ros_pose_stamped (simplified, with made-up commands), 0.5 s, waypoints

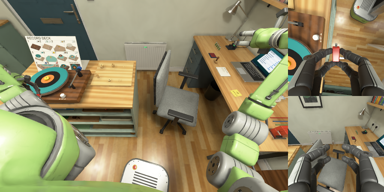R 729 -301 451, 87 20 -45, 22 -98 0, 30, tips 18 -23 147, 18 23 147, -18 23 147, -18 -23 147. L 291 703 220, 2 -5 -100, -93 -38 0, 13, tips 19 14 146, 18 -15 146, -18 -5 146, -18 6 146. Base. Head 15 54. Camera 106 21 711, 57 15 -81, 26 -97 0
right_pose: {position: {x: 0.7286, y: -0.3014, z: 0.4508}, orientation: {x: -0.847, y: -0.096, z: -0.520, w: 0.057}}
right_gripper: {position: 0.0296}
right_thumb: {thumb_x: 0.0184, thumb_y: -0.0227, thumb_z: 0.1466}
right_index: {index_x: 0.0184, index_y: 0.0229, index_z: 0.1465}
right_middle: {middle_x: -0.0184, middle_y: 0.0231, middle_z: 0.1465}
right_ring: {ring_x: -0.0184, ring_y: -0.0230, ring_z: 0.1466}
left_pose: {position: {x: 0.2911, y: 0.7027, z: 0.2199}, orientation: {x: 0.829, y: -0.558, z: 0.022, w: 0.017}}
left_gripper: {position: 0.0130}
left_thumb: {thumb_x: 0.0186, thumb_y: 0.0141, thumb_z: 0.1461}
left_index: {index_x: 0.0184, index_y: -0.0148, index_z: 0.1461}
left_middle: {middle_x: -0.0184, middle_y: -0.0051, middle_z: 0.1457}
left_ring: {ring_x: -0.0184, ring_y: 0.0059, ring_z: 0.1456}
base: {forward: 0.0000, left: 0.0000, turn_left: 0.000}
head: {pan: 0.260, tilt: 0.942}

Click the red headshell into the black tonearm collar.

right_pose: {position: {x: 0.7272, y: -0.3026, z: 0.4514}, orientation: {x: -0.847, y: -0.095, z: -0.520, w: 0.058}}
right_gripper: {position: 0.0297}
right_thumb: {thumb_x: 0.0184, thumb_y: -0.0228, thumb_z: 0.1466}
right_index: {index_x: 0.0184, index_y: 0.0228, index_z: 0.1465}
right_middle: {middle_x: -0.0184, middle_y: 0.0232, middle_z: 0.1465}
right_ring: {ring_x: -0.0184, ring_y: -0.0231, ring_z: 0.1466}
left_pose: {position: {x: 0.3389, y: 0.6847, z: 0.1888}, orientation: {x: 0.949, y: -0.315, z: 0.023, w: 0.011}}
left_gripper: {position: 0.0000}
left_thumb: {thumb_x: 0.0186, thumb_y: 0.0044, thumb_z: 0.1422}
left_index: {index_x: 0.0184, index_y: -0.0009, index_z: 0.1409}
left_middle: {middle_x: -0.0184, middle_y: 0.0078, middle_z: 0.1390}
left_ring: {ring_x: -0.0184, ring_y: -0.0069, ring_z: 0.1390}
